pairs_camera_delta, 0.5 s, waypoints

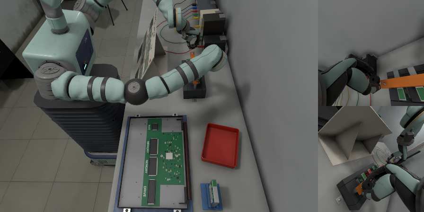R 168 -135 833, 9 58 81, -23 -78 58, 20, tips 12 22 104, 20 55 106, 6 54 104. L 174 -308 940, 10 58 81, -86 46 -23, 21, tips 13 -21 105, 20 -54 105, 5 -55 105. Base. Camera 743, -9 -58 -81

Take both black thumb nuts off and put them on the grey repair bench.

R: position x=-5 y=+14 z=-15 rotation rx=+3.3 ry=+19.2 rz=+27.4 grip=-15 thumb thumb_x=+3 thumb_y=+9 thumb_z=-2 index index_x=-1 index_y=-7 index_z=-2 middle middle_x=+0 middle_y=-1 middle_z=-1 | L: position x=-3 y=-66 z=+10 rotation rx=+2.9 ry=+17.8 rz=+24.8 grip=-15 thumb thumb_x=+1 thumb_y=-11 thumb_z=-3 index index_x=-1 index_y=+6 index_z=-2 middle middle_x=+0 middle_y=+4 middle_z=-2 | base forward=+0 left=+0 turn_left=+0.0
